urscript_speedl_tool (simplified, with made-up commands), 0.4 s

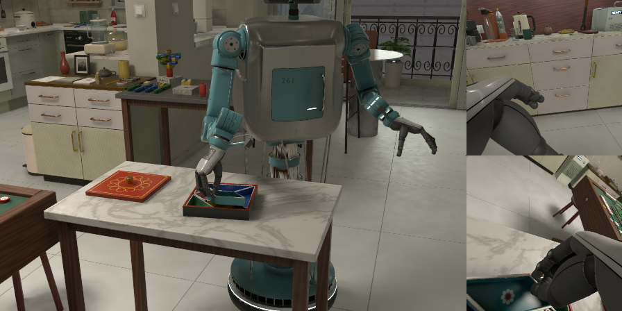R -71 596 1414, 10 99 5, -78 11 -62, 0, tips 15 39 123, 24 53 125, 6 52 125. L 630 561 1684, 5 78 -62, -99 13 8, 96, tips 15 12 123, 21 -106 124, 4 -106 125. Base. Camera 668, 0 32 95, 100 1 0

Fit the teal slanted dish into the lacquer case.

right: speedl(in_tool([0.000, 0.004, 0.028, 0.00, 0.02, -0.03]), a=5)
right: rq_move(255)
right: set_thumb([0.000, 0.000, 0.000])
right: set_index([0.000, 0.000, 0.000])
right: set_middle([0.000, 0.000, 0.000])
left: speedl(in_tool([0.000, 0.000, 0.000, 0.00, 0.00, 0.00]), a=5)
left: rq_move(0)
left: set_thumb([0.000, 0.000, 0.000])
left: set_index([0.000, 0.000, 0.000])
left: set_middle([0.000, 0.000, 0.000])
set_base([0.000, 0.000, 0.000])
